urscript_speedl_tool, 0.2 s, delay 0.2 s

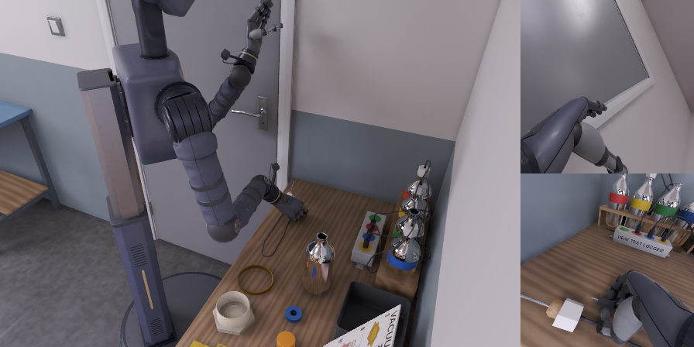R 130 990 1162, 16 91 39, 92 0 -39, 8, tips 18 29 106, 18 61 108, 6 43 74, -10 40 66, -22 40 59. L 38 293 1315, 77 -64 -4, 34 47 -82, 96, tips 15 12 123, 21 -106 124, 4 -106 125, -13 -107 122, -28 -104 102. Base. Camera 987, 0 57 82, 100 0 0

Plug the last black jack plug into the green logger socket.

speedl(in_tool([0.011, 0.001, -0.023, 0.00, 0.00, 0.00]), a=5) # right
rq_move(255) # right
set_thumb([0.001, 0.028, -0.011]) # right
set_index([0.004, -0.023, -0.015]) # right
set_middle([0.000, 0.000, -0.013]) # right
set_ring([0.000, 0.000, -0.016]) # right
set_little([0.004, 0.000, -0.009]) # right
speedl(in_tool([0.000, 0.000, 0.000, 0.00, 0.00, 0.00]), a=5) # left
rq_move(0) # left
set_thumb([0.000, 0.000, 0.000]) # left
set_index([0.000, 0.000, 0.000]) # left
set_middle([0.000, 0.000, 0.000]) # left
set_ring([0.000, 0.000, 0.000]) # left
set_little([0.000, 0.000, 0.000]) # left
set_base([0.000, 0.000, 0.00])
